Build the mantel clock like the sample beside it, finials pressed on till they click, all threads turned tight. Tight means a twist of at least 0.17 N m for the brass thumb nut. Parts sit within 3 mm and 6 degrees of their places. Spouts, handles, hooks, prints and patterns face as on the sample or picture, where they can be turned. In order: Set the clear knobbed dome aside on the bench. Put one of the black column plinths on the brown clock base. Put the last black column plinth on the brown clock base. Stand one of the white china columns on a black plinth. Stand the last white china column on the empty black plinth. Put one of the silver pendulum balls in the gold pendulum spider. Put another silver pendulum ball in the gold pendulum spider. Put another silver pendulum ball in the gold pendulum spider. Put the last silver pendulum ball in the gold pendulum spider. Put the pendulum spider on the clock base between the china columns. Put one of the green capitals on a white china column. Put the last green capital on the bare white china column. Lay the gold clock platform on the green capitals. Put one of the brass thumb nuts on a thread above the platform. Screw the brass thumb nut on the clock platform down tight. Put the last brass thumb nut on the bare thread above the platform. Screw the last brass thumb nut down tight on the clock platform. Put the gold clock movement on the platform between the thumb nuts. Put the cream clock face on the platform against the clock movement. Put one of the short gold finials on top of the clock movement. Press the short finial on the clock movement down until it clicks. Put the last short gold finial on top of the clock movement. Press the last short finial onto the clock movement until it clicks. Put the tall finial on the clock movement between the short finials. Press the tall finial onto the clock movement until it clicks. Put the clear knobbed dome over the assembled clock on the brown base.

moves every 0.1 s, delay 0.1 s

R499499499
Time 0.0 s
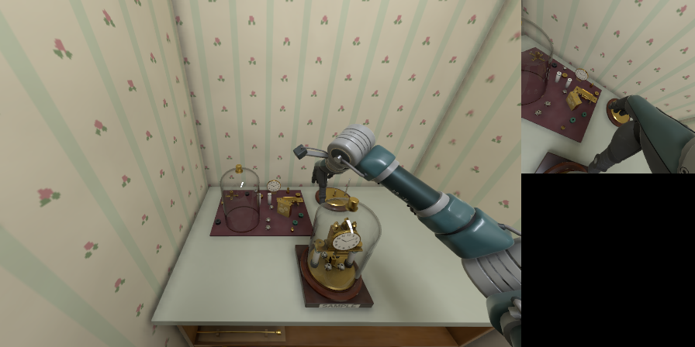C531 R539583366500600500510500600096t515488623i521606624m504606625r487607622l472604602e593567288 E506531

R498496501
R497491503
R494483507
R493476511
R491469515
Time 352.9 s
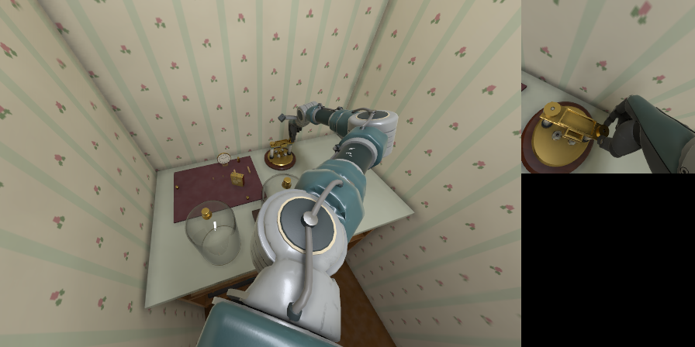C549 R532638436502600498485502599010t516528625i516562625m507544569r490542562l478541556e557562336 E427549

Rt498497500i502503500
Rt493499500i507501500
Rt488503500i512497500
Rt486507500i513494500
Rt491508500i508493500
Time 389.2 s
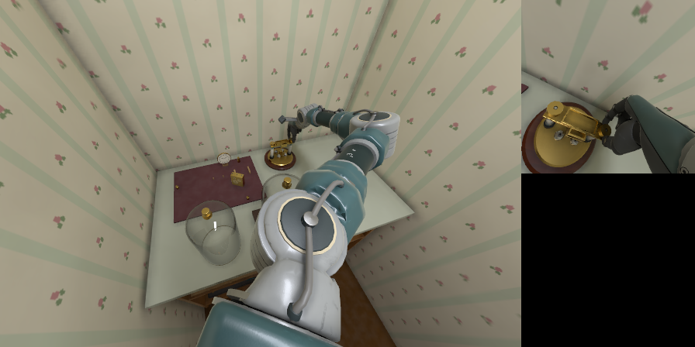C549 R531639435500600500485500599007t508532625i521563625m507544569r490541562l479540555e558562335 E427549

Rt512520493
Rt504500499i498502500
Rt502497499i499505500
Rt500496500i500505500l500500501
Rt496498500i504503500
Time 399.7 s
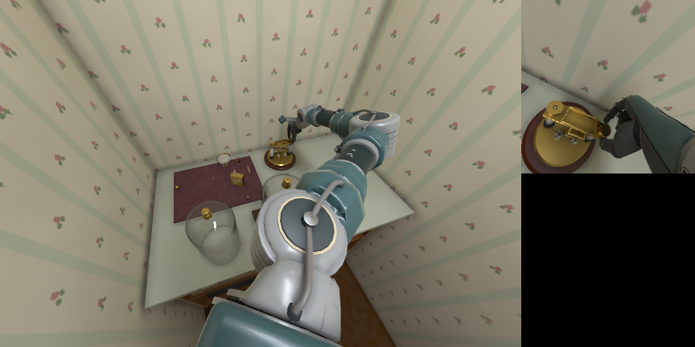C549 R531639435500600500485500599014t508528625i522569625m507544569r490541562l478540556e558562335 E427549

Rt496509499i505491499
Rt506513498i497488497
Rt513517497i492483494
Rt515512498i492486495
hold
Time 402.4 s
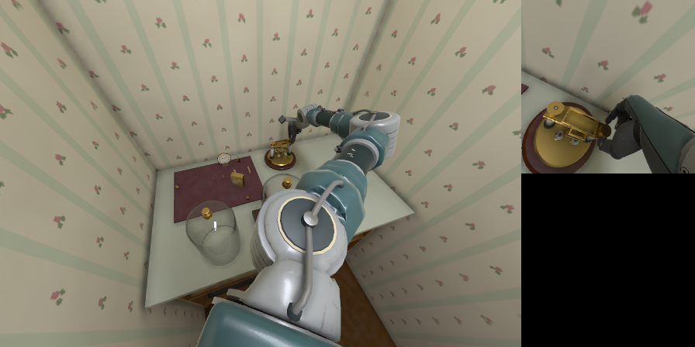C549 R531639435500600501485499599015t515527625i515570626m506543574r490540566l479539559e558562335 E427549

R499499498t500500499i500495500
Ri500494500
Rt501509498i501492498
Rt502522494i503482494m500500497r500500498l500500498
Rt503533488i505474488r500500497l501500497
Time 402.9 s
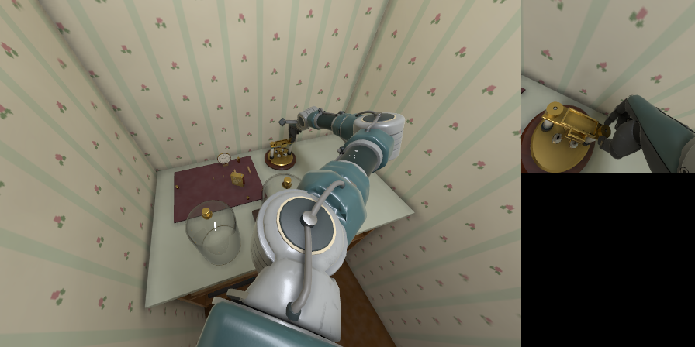C549 R531639436499600506485494599010t515529624i515563626m506543574r490540566l479539560e560562334 E427549

Rt503533486i505472487m500500497r500500497
Rt503533486i506471486m500500497r500500497l501501497
Rm500500497r500500497
Rm500500497r500500497l500500498
Rm500500497r500500497l500500498
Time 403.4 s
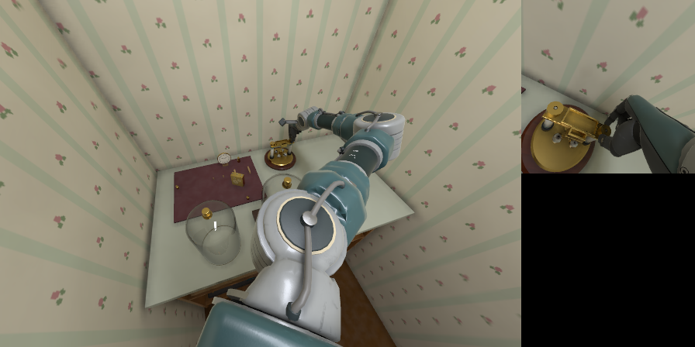C549 R531639436499600506485494599007t516531625i515563625m506544569r490540561l479540555e560562334 E427549

hold
R499499498500503500500m500500497r500501497l500501498
R499499498500507500500
R499499498500510500500m500500497l500501498
R499498498500511499500
R500498498500511499500m500501498r499501499l500501499
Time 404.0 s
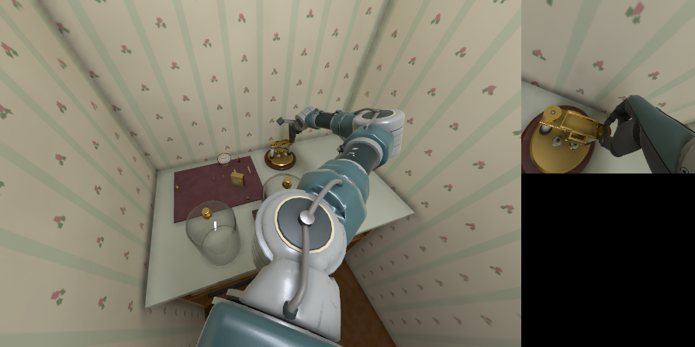C549 R531639435499600506494494600007t514531624i515563625m506544564r490541557l478541552e559560334 E427549

R500499498501510500500
R500499498501510500500
R500499498500510500500t508532486r500502499
R500499498500511499500
R501499498500511499500
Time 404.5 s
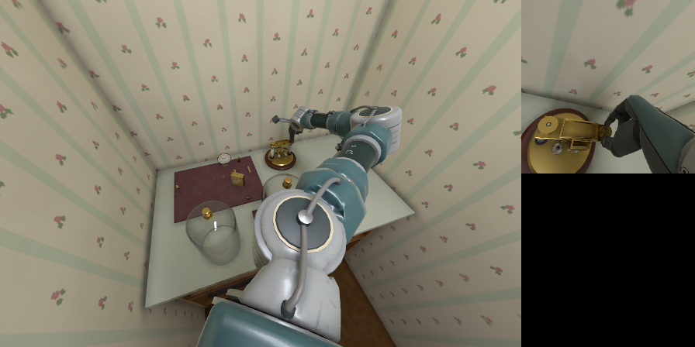C549 R531639435500600506512494599007t511531624i515562625m506545563r490542556l478542551e558559335 E427549

R501499498500511500500
R501499498500510500500t512532486i506471487
R501499498500508500500
hold
hold
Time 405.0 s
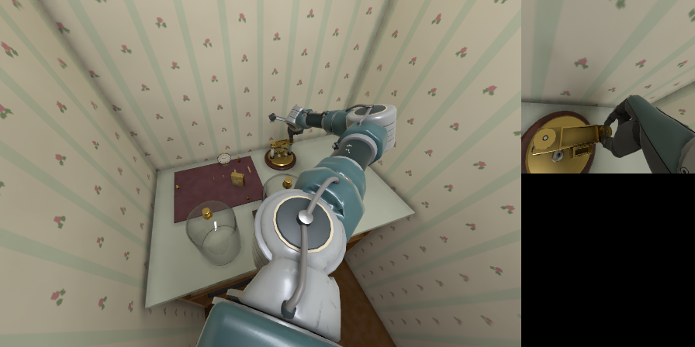C549 R531639435501600506527494596007t509532624i515562625m506545563r490543556l478542551e557559337 E427549

Rt513530488i505474489
Rt506514496i502488496
Rt500499500i500501500
Rt500499500
Rt500499500i499502500
Rt500499500i500501500
Rt500497500i500503500
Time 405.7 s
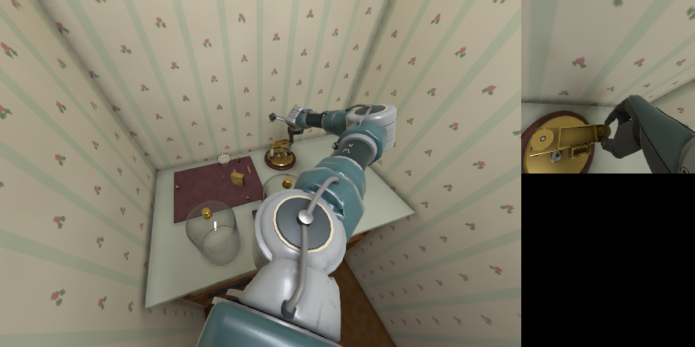C549 R531639436502600506528494596011t509529624i515565625m506545563r490543556l478542551e556559337 E427549

Rt503494500i500506500m500499505r500498504l501498502
R499499498t504495500m500499506r500499504l501498505
Rt505497500i500502500m500500506r500498507l500499504
Rt503500500i500499500m500500506l500499503
Rm500500502r500500503l500500502
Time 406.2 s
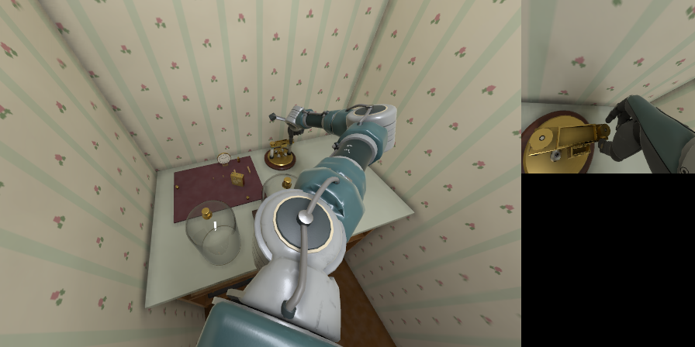C549 R531639435502600506528494596019t513524624i515571625m506544569r490541562l478540555e556559337 E427549

Rm500500502r500500502
Rt501500500m500500502r500500502l500500502
Rr500500502
Rm500500502r500500502l500500502
R499494498m500500502
R499488498l501500501
R499483498t501500500e503501497
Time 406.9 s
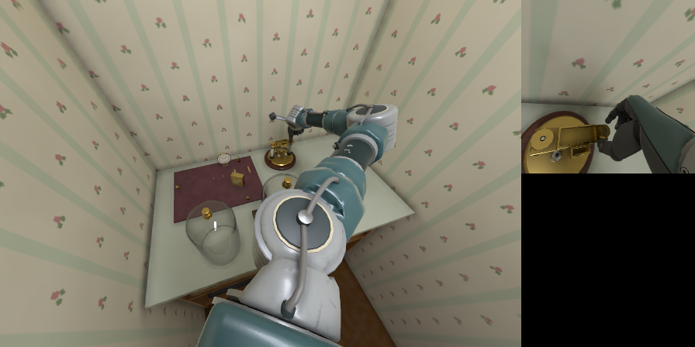C549 R531638435502600506528494596018t515524624i515570626m506543574r490541566l478539559e556559337 E427549

R499482499
R499487499
hold
hold
hold
R499499498
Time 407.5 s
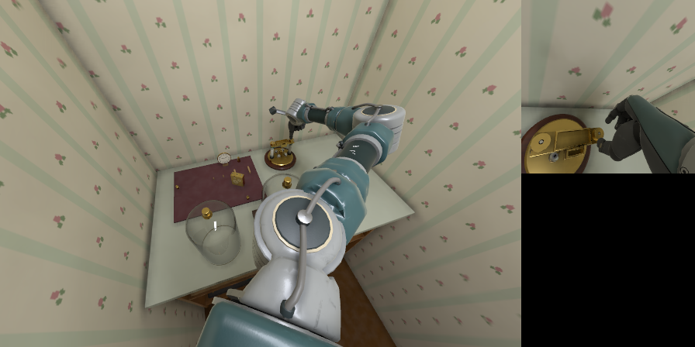C549 R531632435502600506528494596018t515524624i515570626m506543574r490541566l479539559e558558335 E427549

hold
Rt500495501i500507501m499500506
Rt500483502i502518502m498507527
Rt500471500i505529500m498533545
Rt500470498i506527498m499555542
Rt500479497i507518497m500548523
Ri504508498m503534505
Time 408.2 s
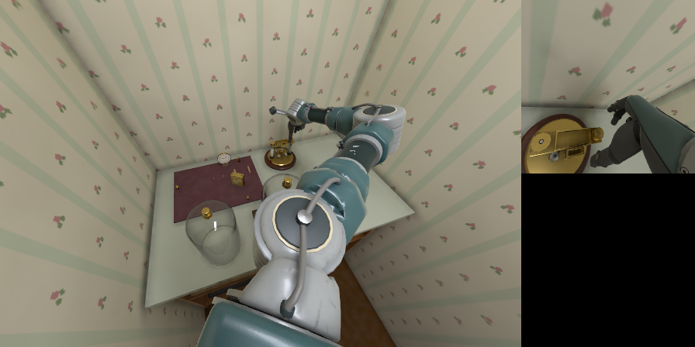C549 R531632435502600506528494596084t515494625i521601626m504583624r490541566l479539559e559558335 E427549

Rm502515500
hold
R497498498t500503501i500496501m501494500
R492496494t500509501i500490501m500488500
R485495487t500511501i500488501m500489500
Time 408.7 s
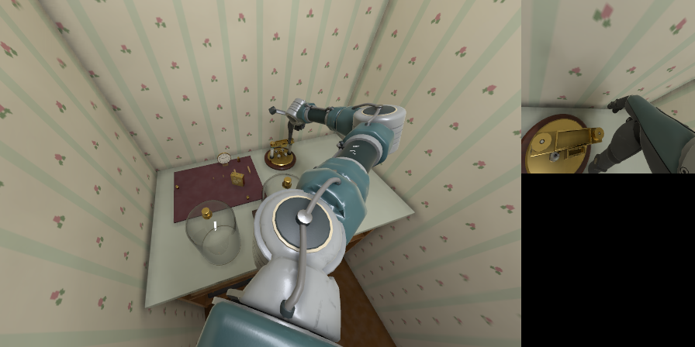C549 R531632435502600506528494596096t515489623i523603625m506601625r490541566l479539559e558558335 E427549

R474495479t500512500i500488500m500488500
R465498472499500500500t500511500i500489500m500488500
R457500468t500512500i500489500m500488500
R453502465498500500500t500504500i500499500m500499500e495503504
R452504464498499500500t501513500i500496500m500496499r500500498l500500499
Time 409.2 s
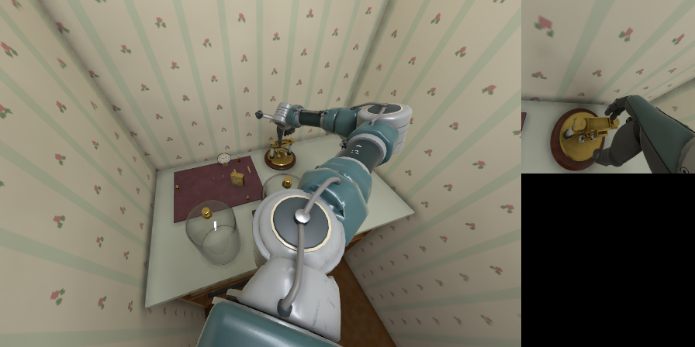C549 R515631423501600506528494596060t515508624i523584626m506583626r490541566l479539559e560557334 E427549

R452505464498499500500t500502500m500498500r500499500l500500501
R453507464498500500500t500503500
R452507465498500500500t500505500i500497500m500497500l500500501
R453508465498500500500t500499500i500499500m500499500
R453509465498500500500t500499500r500501500e476502517
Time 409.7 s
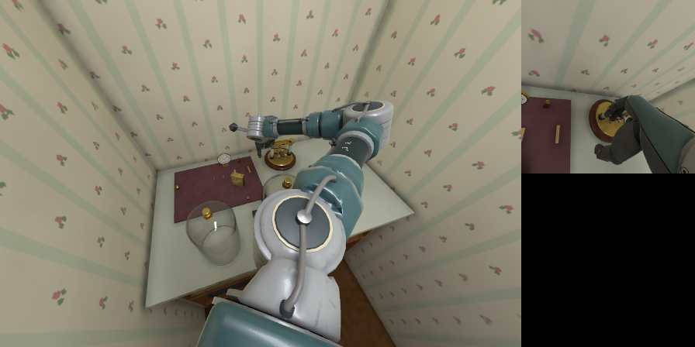C549 R491635405501600503528497596050t515515625i523581626m506580625r490540566l479539560e554558339 E427549

R454510465498500501500t500498500m500501500
R455512466498499501500
R460514469
R466515474
R477515482
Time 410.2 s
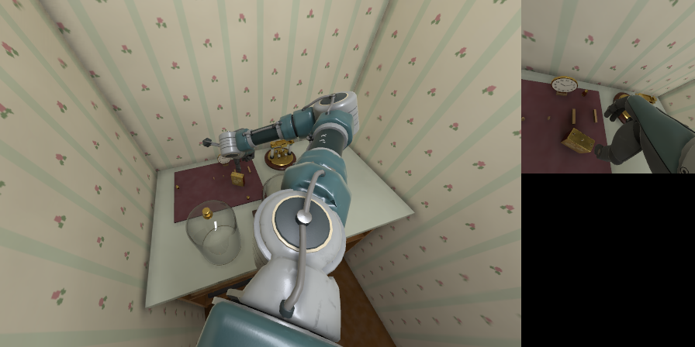C549 R469641388500600501527499596052t515513625i523581626m506580625r490540566l478539560e540557348 E427549

R488513489
R496507495
hold
hold
R501499498
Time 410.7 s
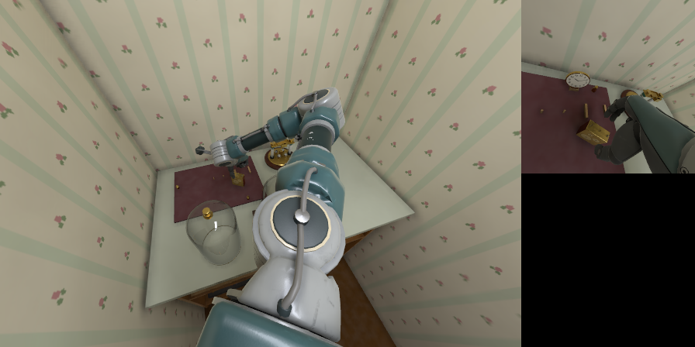C549 R464645385500600500527500596052t515513625i523581626m506580625r490540566l478539560e531557352 E427549

hold
R501501499t500504500i500496500m500496500
R501506502t500505500i500495500m500495500
R502513503t500505500i500495500m500495500
R502519503t500504500i500494500m500495500
R502521501t500504500m500495500
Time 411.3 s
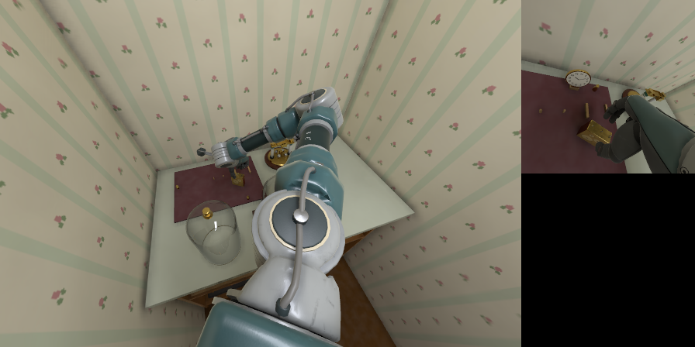C549 R464649386500600500527500596042t515518625i523576626m506575625r490540566l478539560e530557352 E427549

R501519500t500501500i500499500m500499500
R501515499t500510498i500495499m500496499r500500499l500500498
R500508498t500502500i500499500m500499500r500499500l501500500
Rt500508498i500494499m500495499r500500499l501500499
R500499499500500500500t500497500i500501500m500501500r500500501l500500501
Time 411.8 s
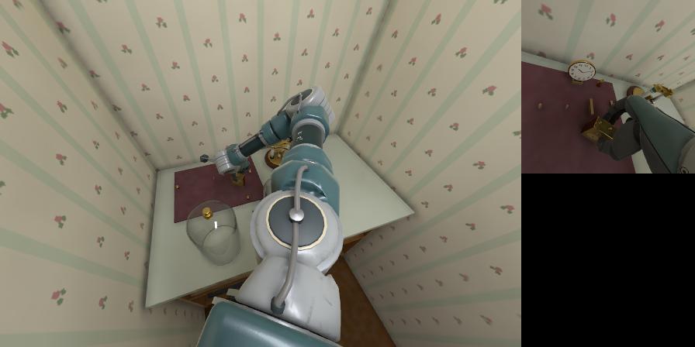C549 R464657386500600500527500596031t515525624i523570625m506571625r490540566l479539559e525557354 E427549

Rt500497500
Rt499500501i500498500m500498501
hold
Rm500496500
Rt500504500i500496500m500495500
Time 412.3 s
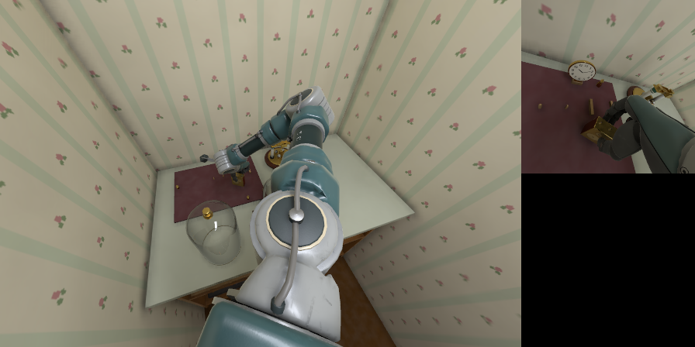C549 R464657386500600500527500596027t515526624i523567625m506568625r490540567l478539560e524557354 E427549

Rt500504500m500495500
Rt500501500i500496500m500495500
Rt500499500i500496500m500499500
Rt500503499i501500500m500498499r500500499
R501499498t502516496i499496498m500494497r500500498l501500498
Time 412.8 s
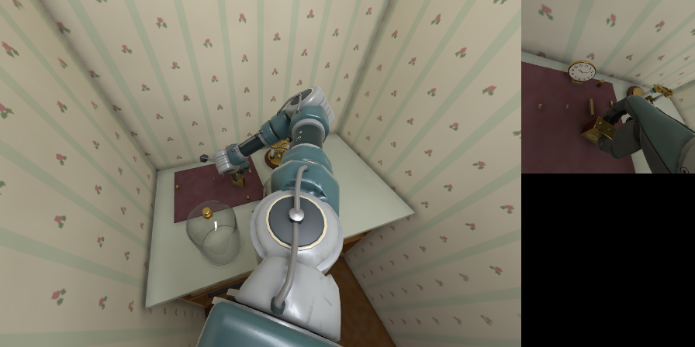C549 R464657386500600500527500596022t515526625i524563625m506563626r490540567l478539560e524557354 E427549

Rt503526492i499492497m500489495r500500497
Rt503529490i498488496m499487494r500500497l501500497
Ri498487496r500500497
Rm499486494r500500497l501500497
Rr500500497
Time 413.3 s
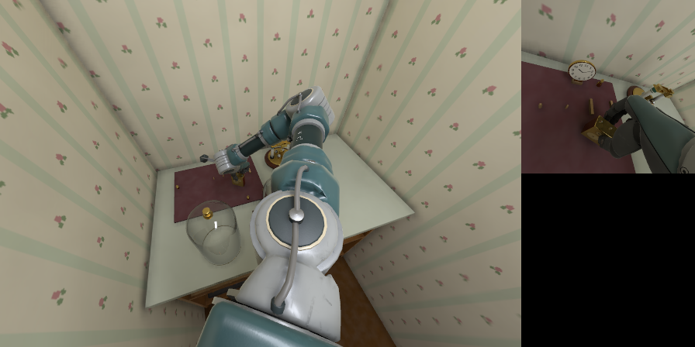C549 R464657386500600500527500596018t515530624i523563625m506563625r490540562l479539557e525557354 E427549

Rr500500497l500500498
Rr500500497l500500498
hold
R501499499r500501498l500501498
R502499499
hold
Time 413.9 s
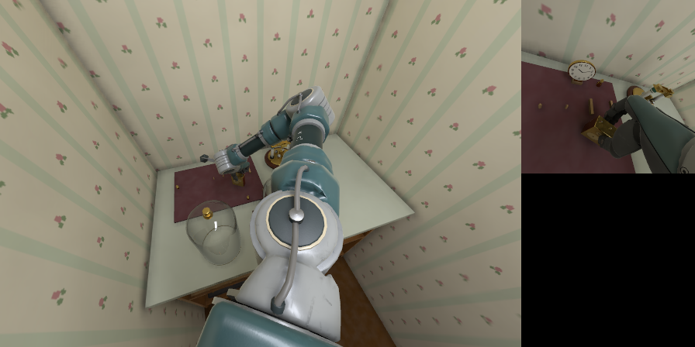C549 R465657386500600500527500596018t515530624i523563625m506563625r491540558l479540553e525557354 E427549

Rr499501499l500501499
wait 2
R501493499t502527490r500501499l500501499
R501485499
R506475504500499500500
R515468510500498500500
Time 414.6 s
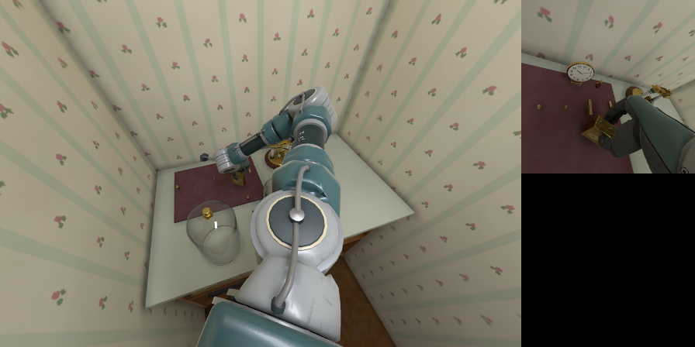C549 R465654386500600500527500596018t515530624i523563625m506563625r490542556l478542551e527557353 E427549

R525464518500495500500
R532464524500491500500
R537467528500487500500
R539470531500486500500
R540473531501485500500
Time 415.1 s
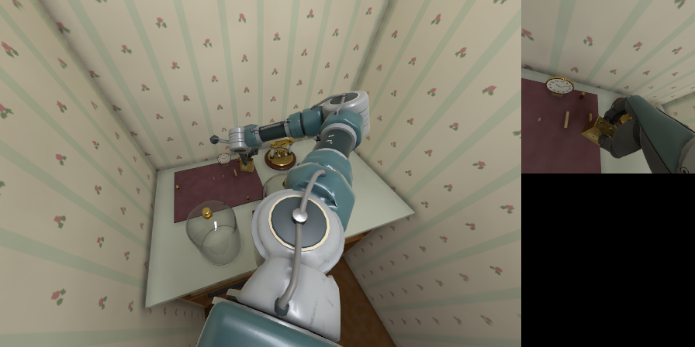C549 R477638396501600499515500599018t515530624i523563625m506563625r490542556l478542551e547556344 E427549

R541474532501484500500e530496478
R542476532501483500500e525498480
R542477533501483500500
R542480534501484500500
R542482534501486499500
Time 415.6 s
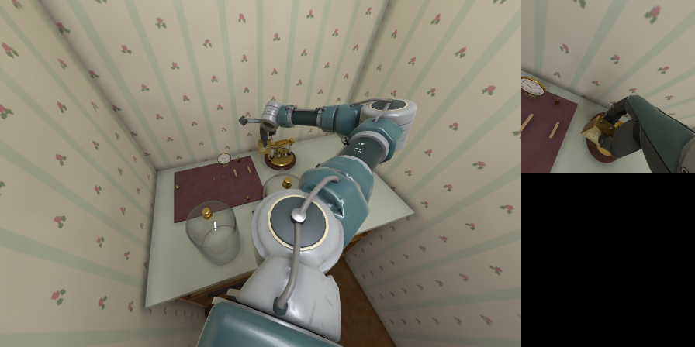C549 R498626414501600500488500599018t515530624i523563625m506563625r490542556l478542551e561554333 E427549

R540486532501489499500
R536490529501492500500e497508504
R528498522501495500500
R518505514
R508506506
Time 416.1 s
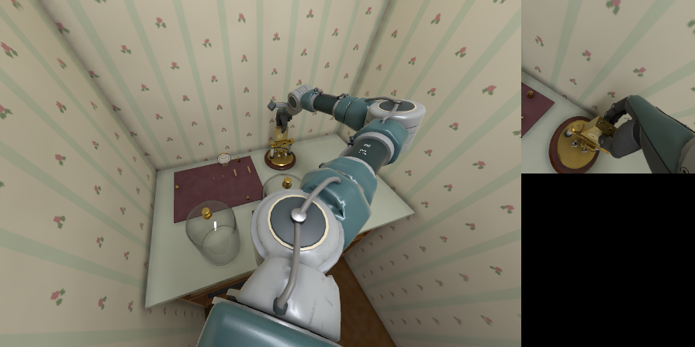C549 R518620430501600501471499596018t515530624i523563625m506563625r490542556l478542551e562554332 E427549

hold
hold
hold
hold
hold
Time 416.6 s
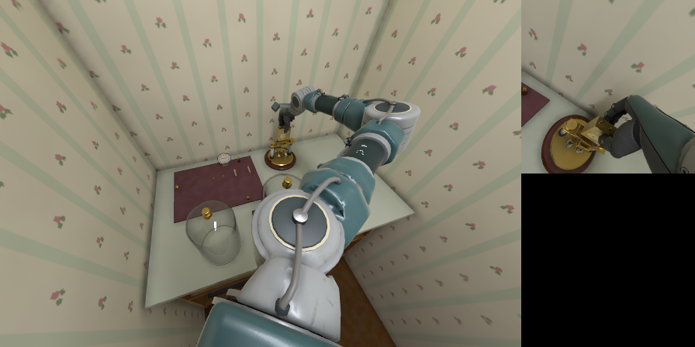C549 R520622432502600501470499595018t515530624i523563625m506563625r490542556l478542551e561555333 E427549

hold
R498499498
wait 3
R499500499
R498501498500500501500
R497503498
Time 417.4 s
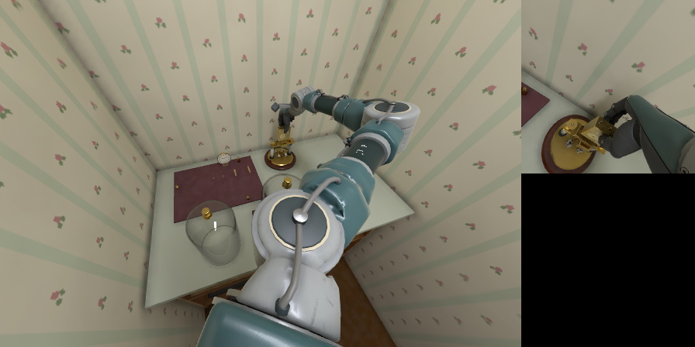C549 R520622432502600501470499595018t515530624i523563625m506563625r490542556l478542551e561555333 E427549

R498503498
R499503499
R499504499
R499505498
R499505498
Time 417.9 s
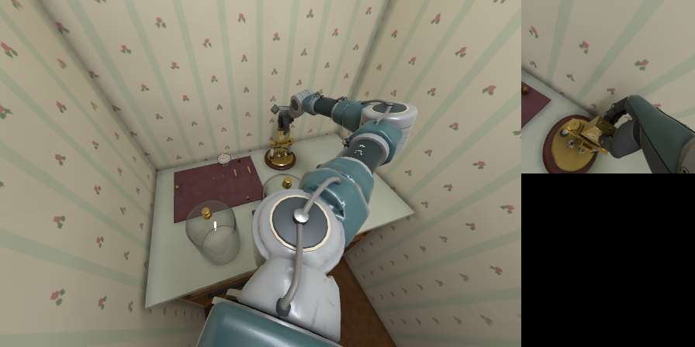C549 R519625432501600501470499595018t515530624i523563625m506563625r490542556l478542551e561556333 E427549

R499504498
R499505499
R499505498
R499505498
R499504498
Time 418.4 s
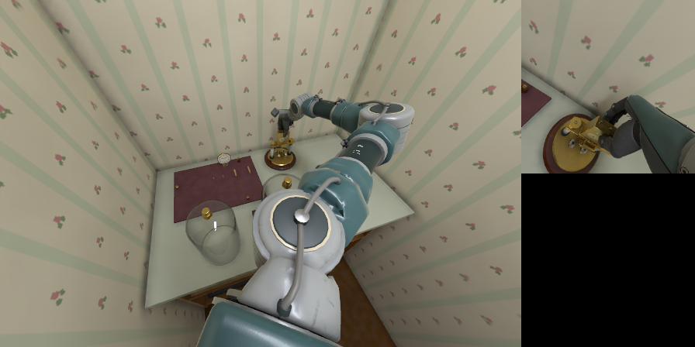C549 R519628432501600501470499595018t515530624i523563625m506563625r490542556l478542551e560556334 E427549

R499505499
hold
R499498499
hold
R499499499
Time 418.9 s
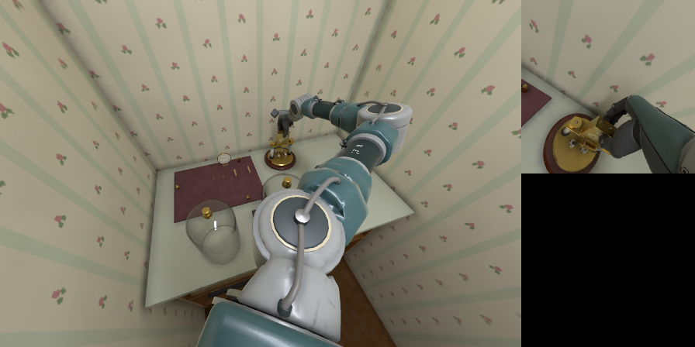C549 R519628432501600501470499595018t515530624i523563625m506563625r490542556l478542551e560557335 E427549

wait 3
R499500498t501518494i499491497m499491496r500501500
Rt500504499i500498499m500498499r500501500
Rt500499500i500501500m500501500r500499500
Rt500499500i500501500m500501500r500499500
Rt500498500i500502500m500502500
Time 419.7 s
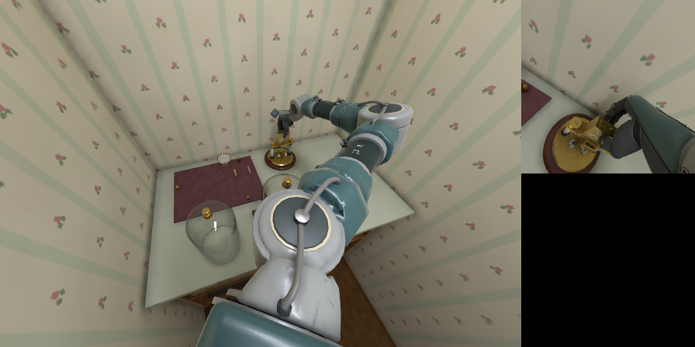C549 R519628432501600501470499595021t515528624i523564625m506564625r490542556l478542551e560557334 E427549

Rt500498500i500502500m500502500
Rt500495500i500505500m500505500r500499502l500499501
Rt500496500r500499506l501497503
Rt500498500i500502500l500499504
Rl500499503
Rr500500502l500501504
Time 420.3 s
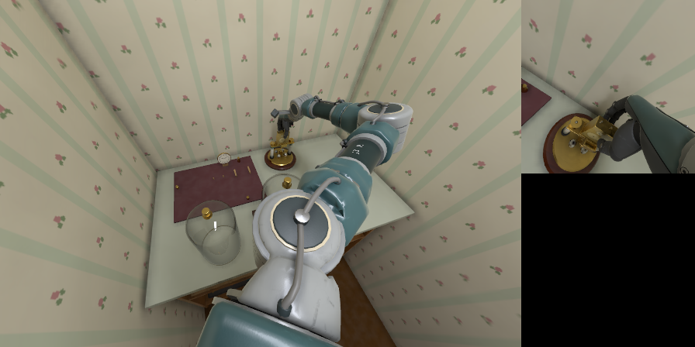C549 R519629432501600501470499595031t514523624i523570625m506570625r490540561l478540554e560557334 E427549

R499499498r500500502l501499504
Rr500500502l501499504
Rr500500502
Rr500500502
R499497498t501499500i500502500m500501500
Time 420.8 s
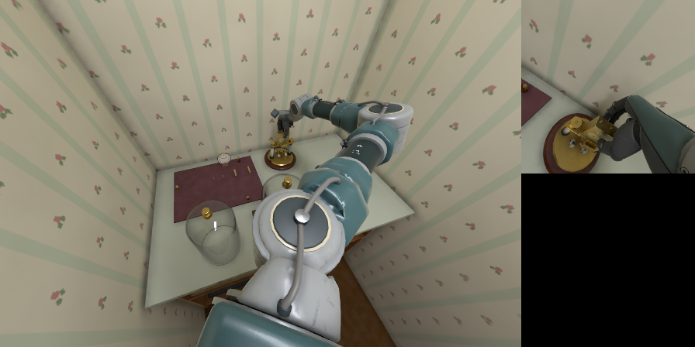C549 R519628432501600501470499595031t514524624i523569625m506570625r490540565l479539559e560556334 E427549

R499490498
R498483498
R493476498t500499500
R484477496
R467489493
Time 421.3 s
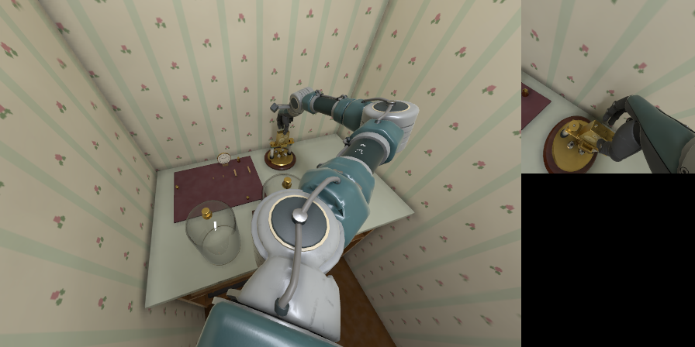C549 R518621432501600501470499595034t515523624i523571625m506571625r490540565l479539559e561555333 E427549

R454504491
R446513490
R447516490e478503518
R448516489e477506519
R449516489500499500500
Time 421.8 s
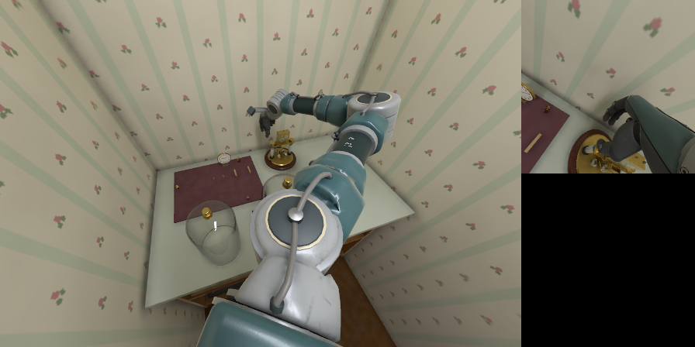C549 R495625427501600501470499595034t515522624i523571625m506571625r490540566l479539559e554553339 E427549

R448517489
R449518490499499500500
R449517490
R450517490
R450517489500499500500
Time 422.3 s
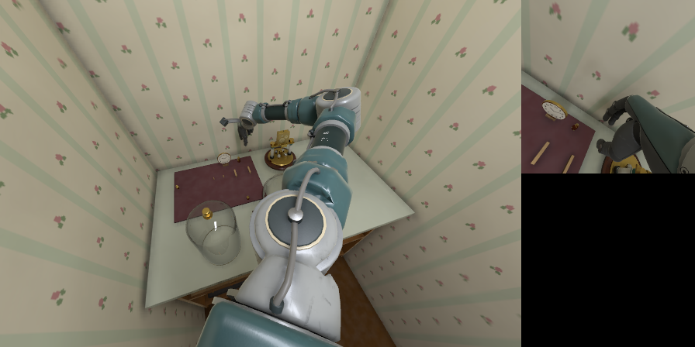C549 R469634422500600500469500595034t515522624i523571625m506571625r490540566l479539559e540555348 E427549

R451517490
R456515491
R463513492
R474509493
R483506495
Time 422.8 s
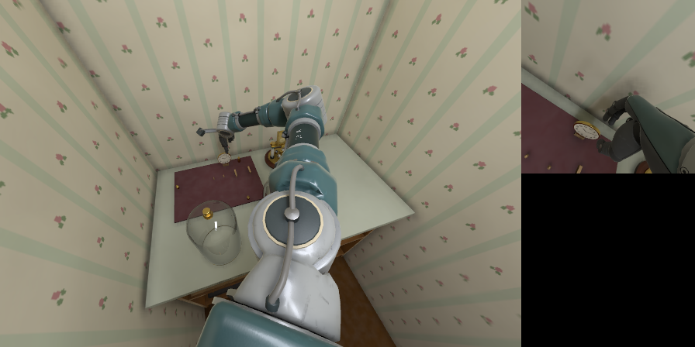C549 R446642418501600500468500595034t515522624i523571625m506571625r490540566l479539559e521557354 E427549

R493502497
hold
hold
hold
hold
hold
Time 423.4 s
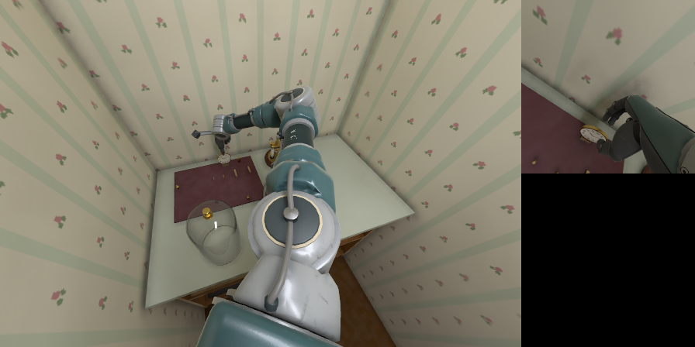C549 R443643417500600500468500595034t515522624i523571625m506571625r490540566l479539559e517558355 E427549

R502498498
hold
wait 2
R501505501t500504500i500497500m500496500
R500511502t500505500i500491500m500495500
R500516501t500505500i500496500m500495500
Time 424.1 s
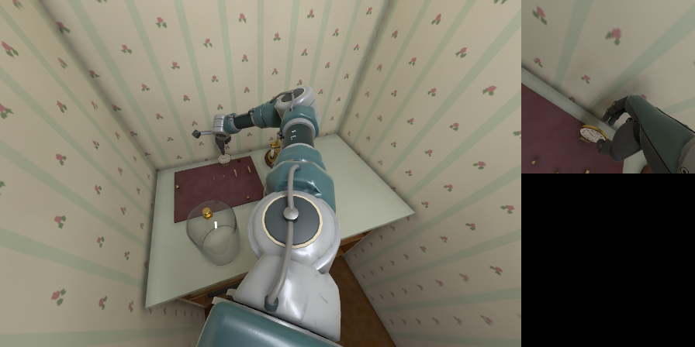C549 R443644418500600500468500595033t515523624i523571625m506570626r490540566l479539559e517558355 E427549

R500514499t500504500i500496500m500494500
R502509498t500504500i500497500
Rt500501500i501500500m500499500
Rt500508498i500496499m500496498r500500499l500500499
Rt500501500i500499500m500499500r500500501l500500501
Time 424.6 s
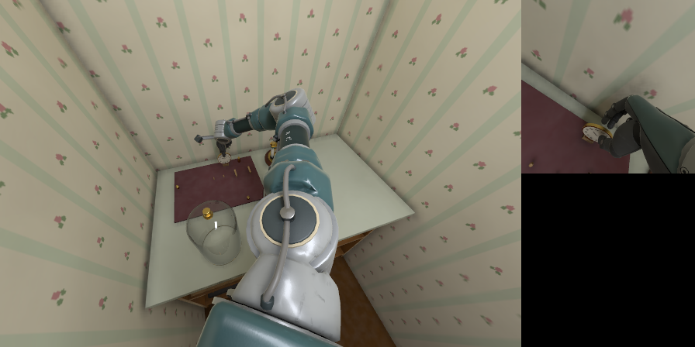C549 R444650418500600500468500595019t515529624i524563625m506563626r490540566l479539559e514559355 E427549

Rt500504499i499498500m500497499r499500500l500500499
R500499499t500498501i500500501m500499501r500500501l500500501
Rt500502500i500496500m500496500
Rm500496500
Rt500504500i500495500m500495500
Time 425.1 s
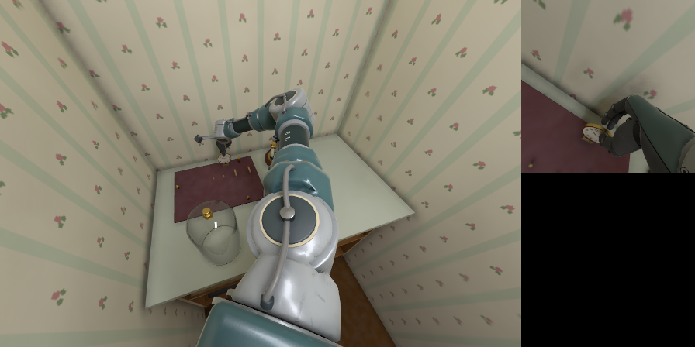C549 R443650419500600500468500595013t515532624i523561625m506560625r490540566l479539560e514559356 E427549

Ri500496500m500495500
Rt500503500i500495500m500496500
Rt500503500i500495500m500495500
Rt500499500i500495500m500501500
R501499498t500506498i499498499m500497498r500500499l500500499
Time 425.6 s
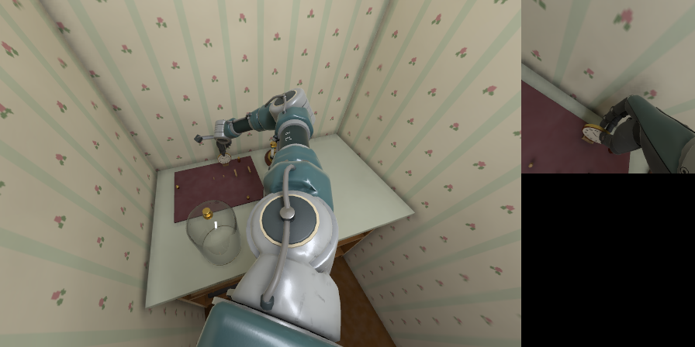C549 R443650418500600500468500595004t515535624i524554626m506554626r490540566l479539560e514559356 E427549

Rt501515495i499496497m499494496r500500497l500500497
Rt502522492i498493496m499490495l501500497
Ri498491496r500500497
Rm499490495r500500497l501501497
hold
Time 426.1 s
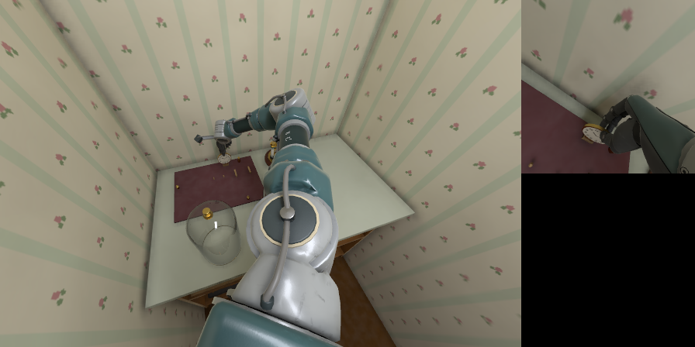C549 R443650418500600500468500595001t515538624i524554625m506553625r490540563l479539557e514559355 E427549

Rr500500497
Rr500500497l500500498
R501497498
R501491498r499501497l500500498
R502483497
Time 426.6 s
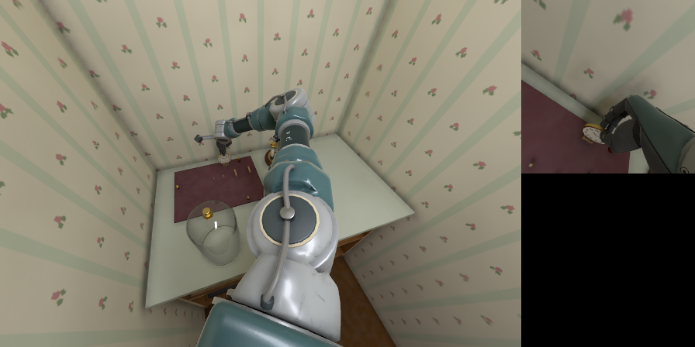C549 R444649418500600500468500595001t515538624i523553625m506553625r491540559l479540553e514559355 E427549

R512477492
R525475485r500501499l500501499
R539474480
R546474478e553494483
R549475479500500500500r500501499l500501499
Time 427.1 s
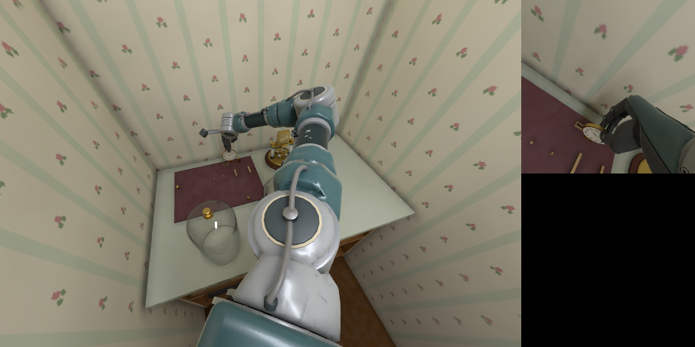C549 R455638413500600501468500595001t515538624i523554625m506553625r490542557l478541552e528556353 E427549

R549476482501500500500
R551476487e548497473
R552477492501500499500e544499471
R553477498e537498471
R552478504501500500500e530494474
